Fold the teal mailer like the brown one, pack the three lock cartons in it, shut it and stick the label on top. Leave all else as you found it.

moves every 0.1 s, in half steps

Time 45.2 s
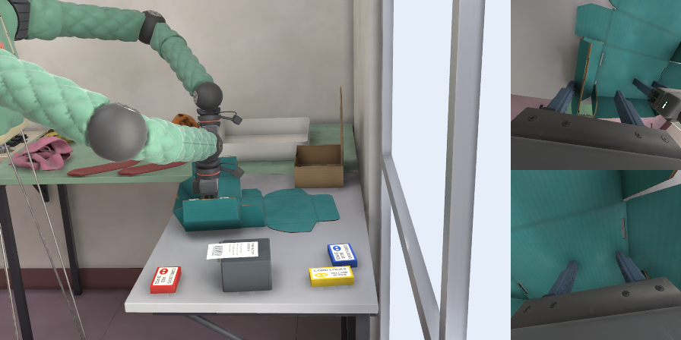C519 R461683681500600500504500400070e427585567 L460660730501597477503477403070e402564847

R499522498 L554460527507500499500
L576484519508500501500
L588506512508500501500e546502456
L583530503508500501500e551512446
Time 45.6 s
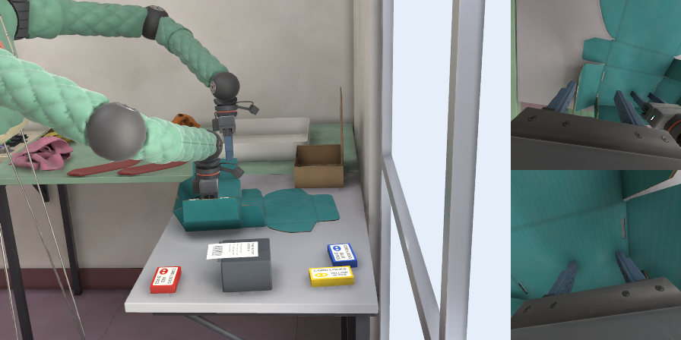C519 R461683681500600500504500400070e426585567 L475656734501599483502483402070e407561842

L569548502510500499500e546522449
L541564502509500498500e535532455
L516572500509500498500e526534462
L500564500509500498500
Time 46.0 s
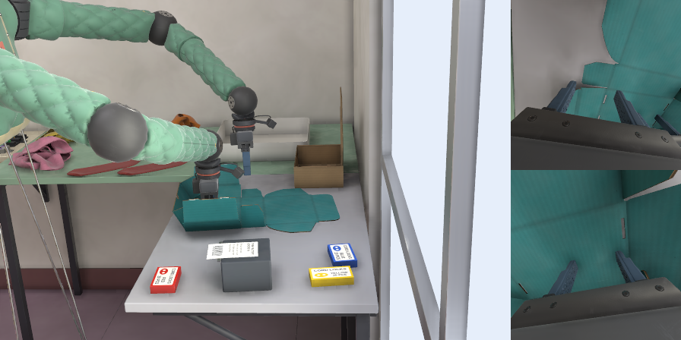C519 R461683681500600500504500400070e426585567 L486670735501599489502489401070e414566834

L499548498507500499500
L499526498506500500500
hold
hold
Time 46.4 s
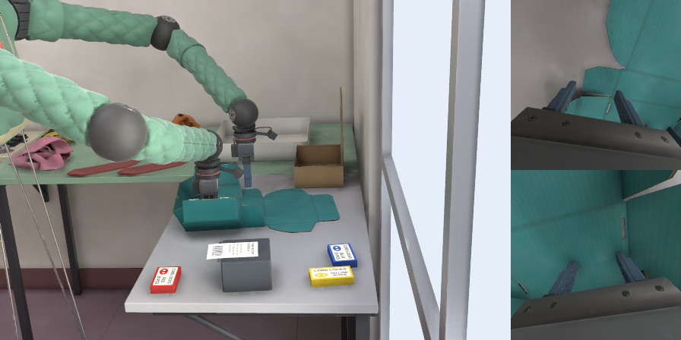C519 R461683681500600500504500400070e426585567 L486676735501600493502493400070e416569831

hold
hold
L502520499
L506538498501500502500
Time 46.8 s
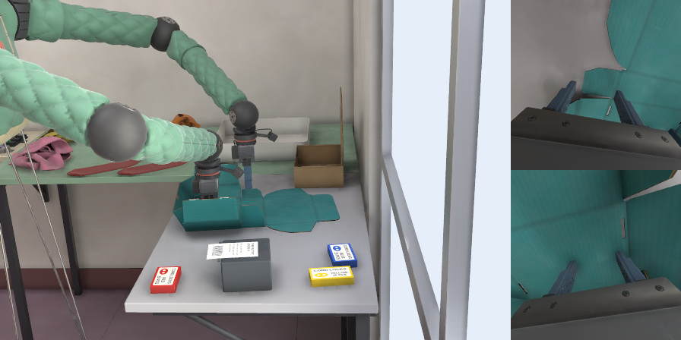C519 R461683681500600500504500400070e426585567 L486679735501600493502493400070e416570831

L503536495
L501520489
L499508483e515508477
L498502476
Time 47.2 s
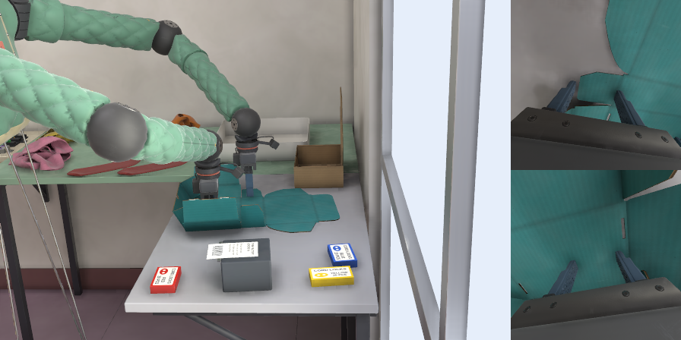C519 R461683681500600500504500400070e426585567 L487683733500600494503494400071e418573827

L499496477
L498490486
L498484488
L498480488
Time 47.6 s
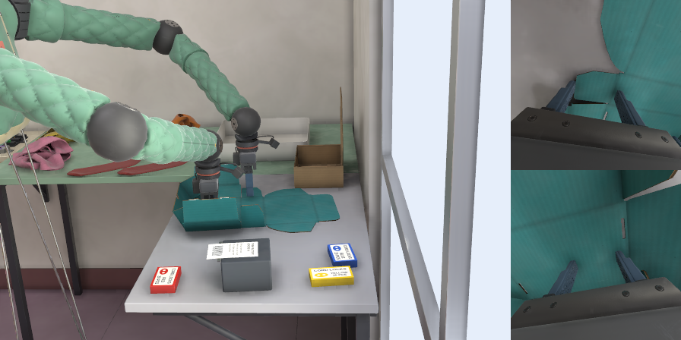C519 R461683681500600500504500400070e426584567 L487682732500600495503495400072e418572826

L498476486
L497474484
L497472481
L496470477
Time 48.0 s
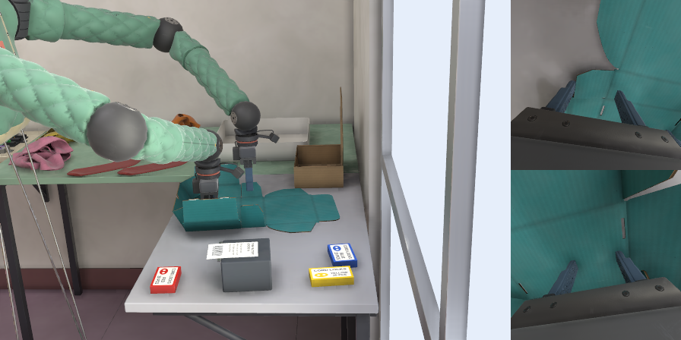C519 R461683681500600500504500400070e426584567 L487677731500600495503495400072e419570827

L497468471
L497468466497500500488e514490486
L498468460
L497472453494502500473
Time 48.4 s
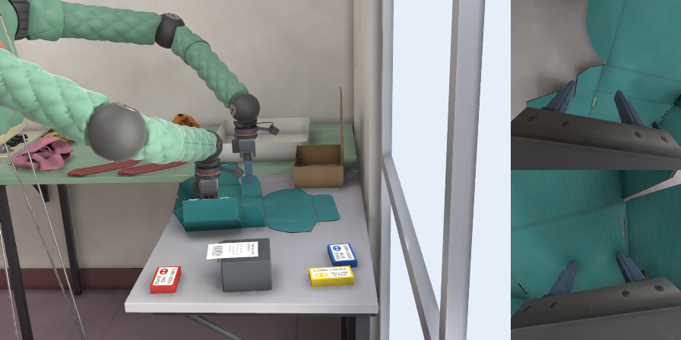C519 R461683681500600500504500400070e426585567 L487670726500600496503496400072e421567825

L498480444490502501500
L498492439484500500464
L499518433482500500500
L498538439482500500500e510540471
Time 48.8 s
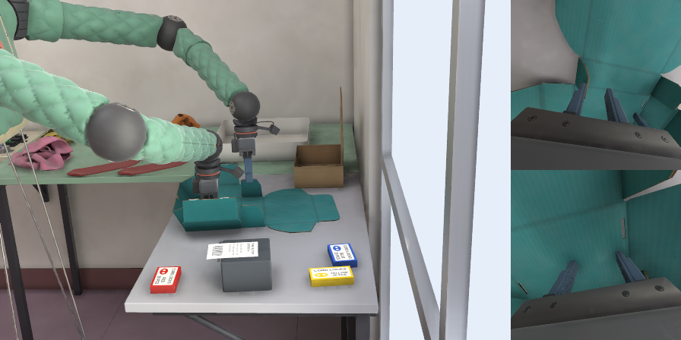C519 R461683681500600500504500400070e426585568 L487667712500599487502487401034e424569821

L498554454484500500500e508544469
L497556466486500499500e502544477
L498540476
L498526488496500501500
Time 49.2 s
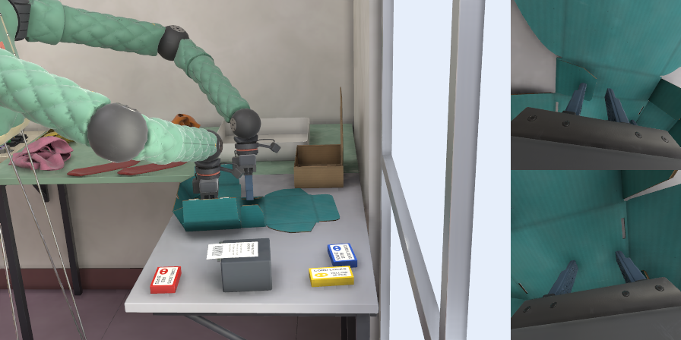C519 R461683681500600500504500400070e426585567 L487679706500598480502480402036e424576816

L498494513500502516500
L498468535505504530500
L499456545507506536500
L497464547507506539500
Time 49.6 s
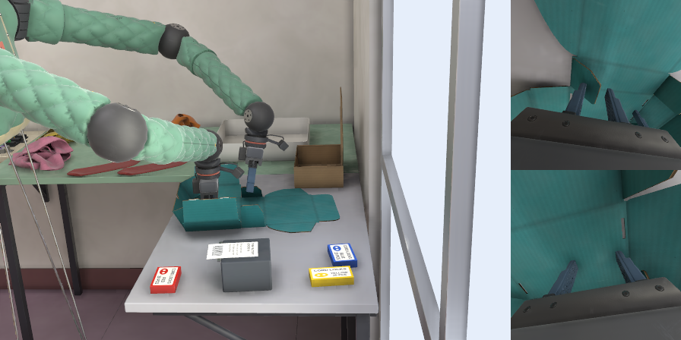C519 R461683681500600500504500400070e426585567 L487674712482597482503483402036e425575816

L497484537506506535500
L496502527506504532500
L495512525506504532500e519516458
L496514527505504530488
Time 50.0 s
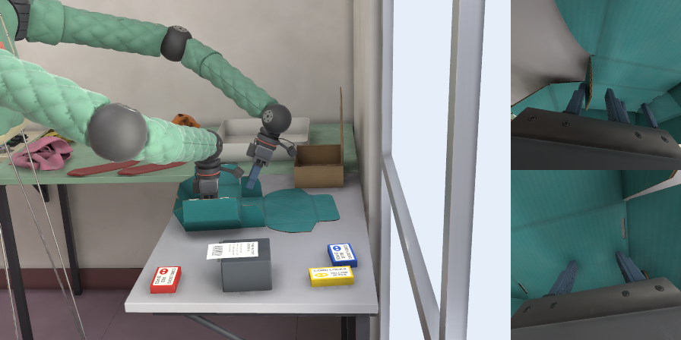C519 R461683681500600500504500400070e426585567 L486674720456589487503488401036e428576811

L498514525505504527500
L494516524506504529500
L494514515505506530500
L498514507505504527500
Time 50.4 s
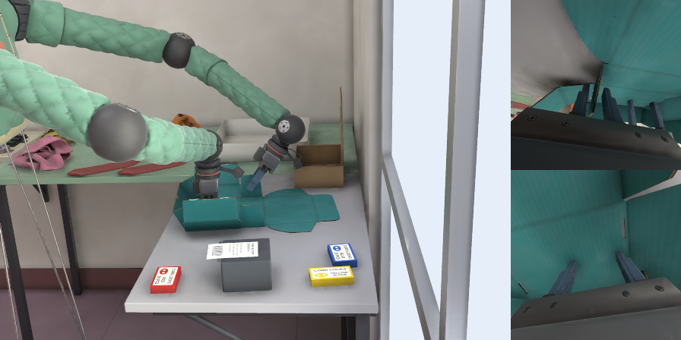C519 R461683681500600500504500400070e426585567 L486677724437577492503491400024e430581803

L498508501504502517500
hold
hold
L498498501500500500476
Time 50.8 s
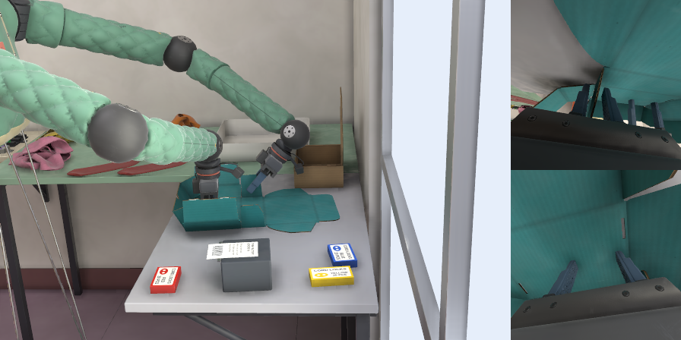C519 R461683681500600500504500400070e427585567 L486678724433574493502493400024e432583799

hold
hold
hold
hold
hold
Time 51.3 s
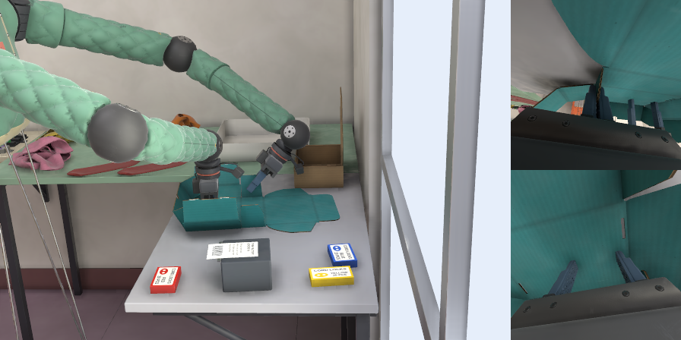C519 R461683681500600500504500400070e427585567 L486678724433574493502492400002e432583799

L496496501499500483500
L493492501499500467500e486476543
L488490502496502461500e481474552
L488490502496502461500e480476551
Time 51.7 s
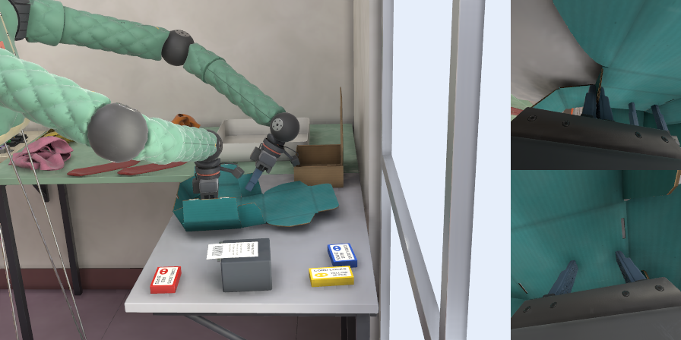C519 R461683681500600500504500400070e426584568 L485677724449585492501491400002e428578808

L488492502495502463500e479480549
L487492500496504464500
L487492500496504461500
L484492500496504461500
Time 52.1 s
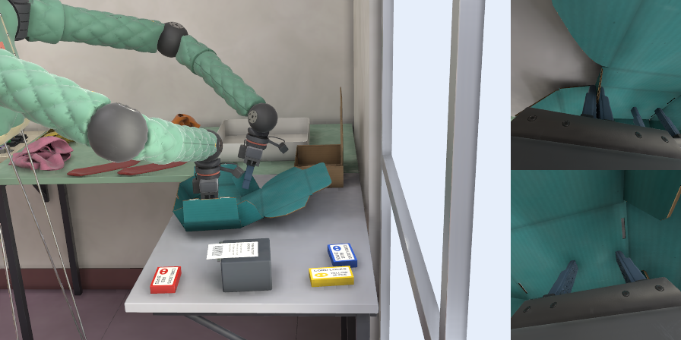C519 R461683681500600500505500400070e427585567 L483676725475596489496488401002e423573820

L484494500497504463500
L484494500497504463500
L484496500497506463500
L484496500497506463500
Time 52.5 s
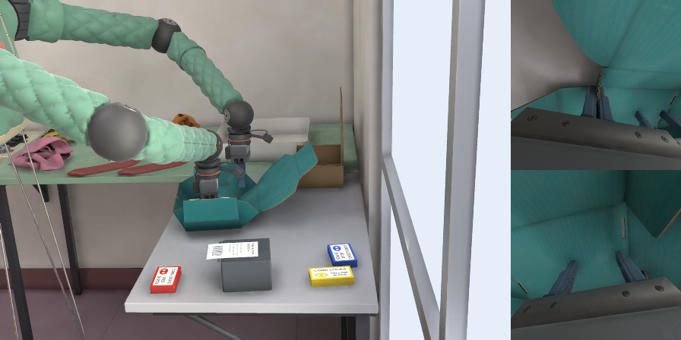C519 R461683681500600500505500400070e427585568 L481675725503599487491487401002e416571830

L483498501497506463500e475500529
L483500501499506464500
L483502499500506463500
L483502499500506463500
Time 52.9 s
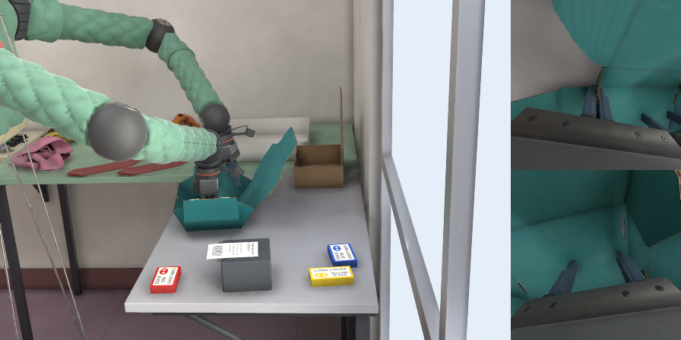C519 R461683681500600500505500400070e427584568 L479675725531594484484489402002e409573837

L482504500500508466500
L482506500500508466500
L482506500502506465500
L483508499503506466500e474542506
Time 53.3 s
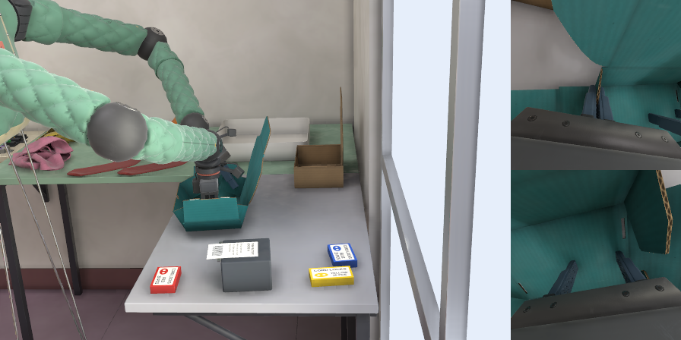C519 R461683681500600500505500400070e427585568 L477675725556581481477493403002e401581842

R496512495 L484508500503506466500e474540506
R496504495500500500500 L486510499501506467500e474540503
R495490497500486500500 L489514499502504480500
R493478498499470498500 L493518498
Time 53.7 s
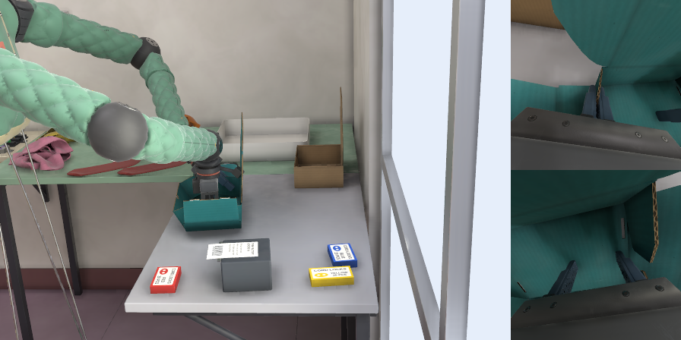C519 R461683681500600500509500400070e427584567 L475676726572566479473499404002e394588845

R495466497500464497500 L496518498
R496464498500464500500
R496466498500462500500e511472504 L496518498503500500500
R496468501500462500500e512470505
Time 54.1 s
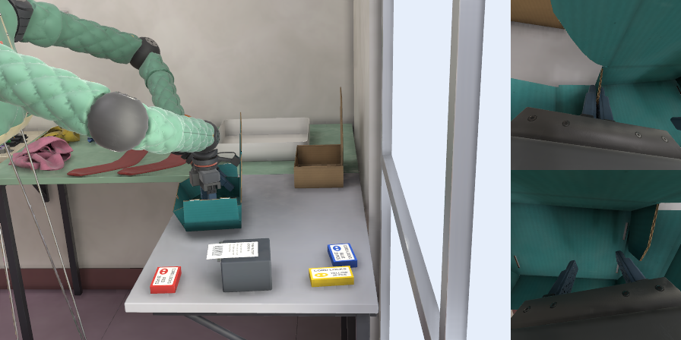C519 R460676681501600500536500407070e428578566 L474677726571567479473499404002e394588844

R496466498500464500500e510472502
R495466497500462500500
R495466494500462500500
R494468492500462500525
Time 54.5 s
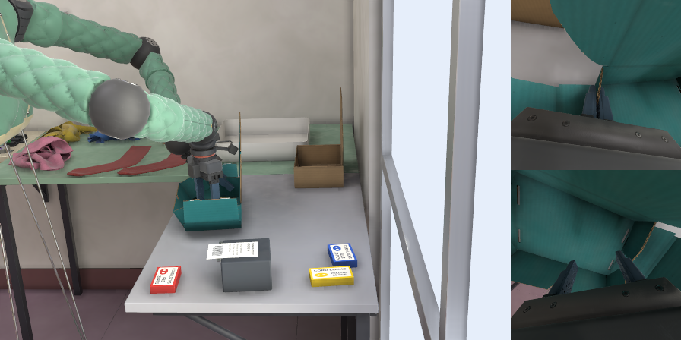C519 R459669680501600500560499420070e429572565 L474677726571567479473499404002e394588844

R495468488500462500500
R497472481498464501500
R498476476498462501500e500472487
R498482473500462500500e497474484
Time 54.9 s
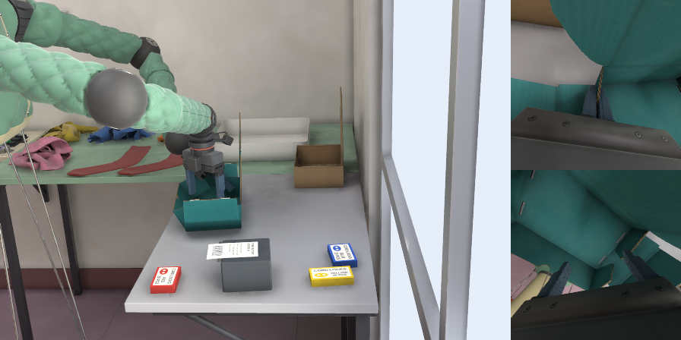C519 R459663677501600500580499440095e429566562 L474677726571567479473499404002e394588844

R500484472500462500500
R500488469500464500500
R501492467500464500500
R500494469500464500500
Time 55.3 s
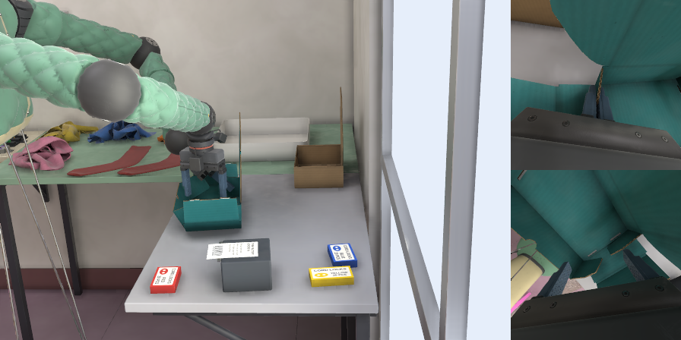C519 R459661670501600500594499465095e427561557 L474677726571567479473499404002e394588844

R501496473500464500500
R502500475500464500500e498488494
R504506483500462500500
R505510493500464500500
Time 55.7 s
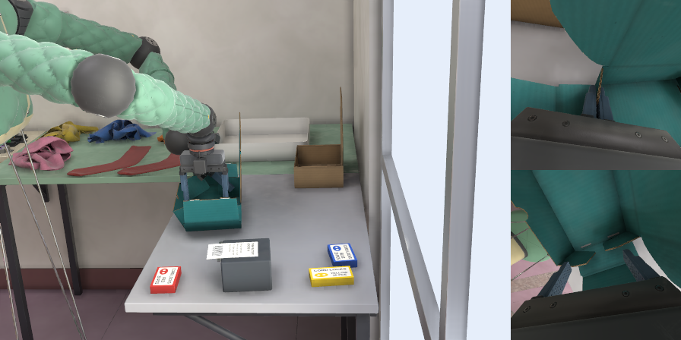C519 R460662666501600500600499493095e426558554 L474677726571567479473499404002e394588844

R502508499500478500500
hold
hold
hold
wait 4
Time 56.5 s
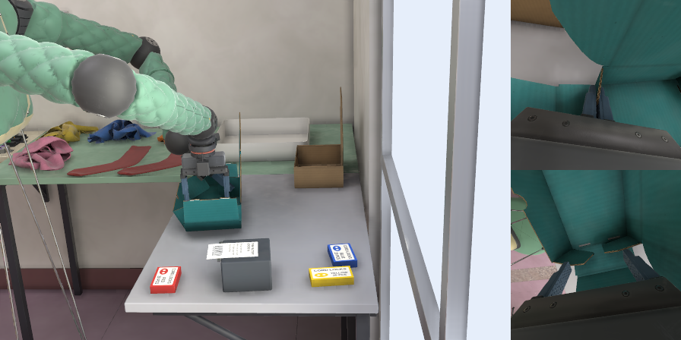C519 R460663666501600500600499502095e426559554 L474677726571567479473499404002e394588844

R502508499500498500500
R504518499500498500487
R504516502500498500500
R505512503500500500474
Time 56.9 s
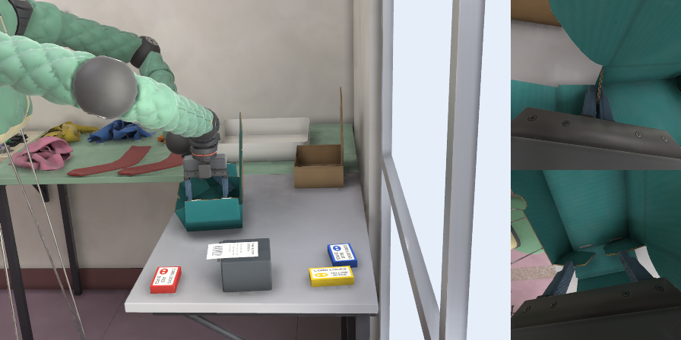C519 R460665666499600500600501504074e426560555 L474677726570568479472498404003e395587844

R508514504500500497500 L497514497
R508516501500500497486
R507518502
R504516502500502497489
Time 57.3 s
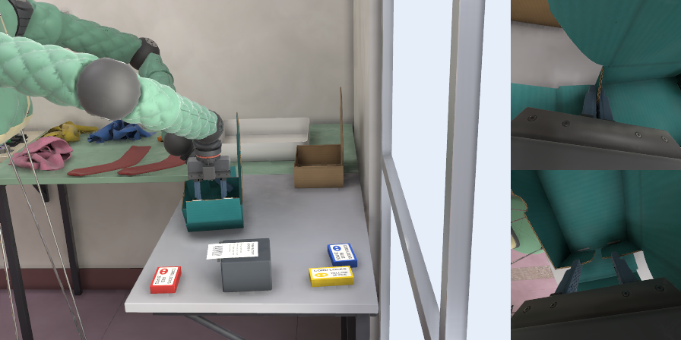C519 R463667667499600500600501504045e427561557 L474677726572566479473500404002e394589844

R500518503
R498516504500500497500
R497518503
R497522500
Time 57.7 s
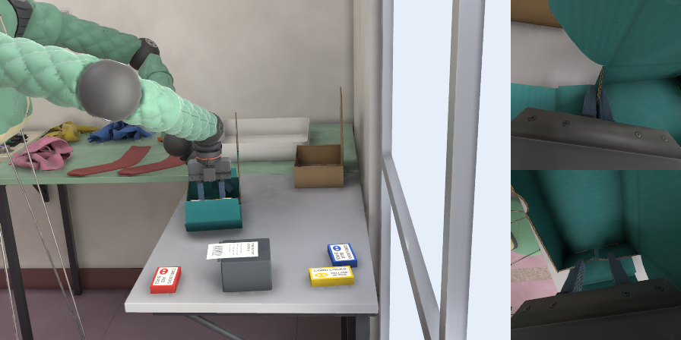C519 R463668668500600500600500504042e428562558 L474677726572566479473500404002e394589844

hold
hold
L502510499501500504540
L502510499503500503540
